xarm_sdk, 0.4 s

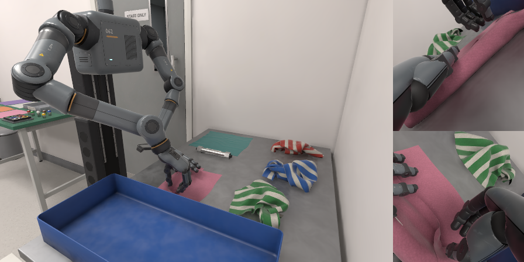R 547 -224 847, -15 -5 -99, 94 31 -16, 20, tips 17 28 124, 25 65 125, 6 65 125, -14 65 121. L 466 -92 785, 34 -6 -94, -92 16 -35, 27, tips 58 -103 74, 33 -140 100, 6 -153 101, -22 -144 97. Base. Camera 920 -754 1260, -45 83 -32, 88 48 0
right.set_servo_cartesian([547.5, -223.8, 847.1, -170.7, -0.1, 108.3])
right.set_gripper_position(181)
right.move_thumb(16.8, 28.2, 123.8)
right.move_index(25.2, 65.1, 124.6)
right.move_middle(5.6, 65.1, 124.6)
right.move_ring(-14.2, 65.3, 121.1)
left.set_servo_cartesian([465.5, -92.1, 785.4, -159.8, -0.2, -99.9])
left.set_gripper_position(236)
left.move_thumb(58.5, -103.0, 73.8)
left.move_index(32.9, -139.7, 100.5)
left.move_middle(5.6, -152.7, 101.1)
left.move_ring(-21.9, -144.4, 96.8)
base.move(0.0, 0.0, 0.0)

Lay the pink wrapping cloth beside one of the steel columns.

right.set_servo_cartesian([544.6, -226.2, 869.9, -173.5, -0.1, 106.4])
right.set_gripper_position(299)
right.move_thumb(16.8, 18.9, 123.7)
right.move_index(26.4, 73.7, 124.6)
right.move_middle(5.6, 73.7, 124.6)
right.move_ring(-15.5, 74.0, 121.1)
left.set_servo_cartesian([465.7, -92.4, 785.2, -159.8, -0.2, -99.9])
left.set_gripper_position(240)
left.move_thumb(58.2, -103.2, 73.8)
left.move_index(33.8, -142.5, 96.7)
left.move_middle(5.6, -153.2, 100.7)
left.move_ring(-22.0, -144.5, 96.7)
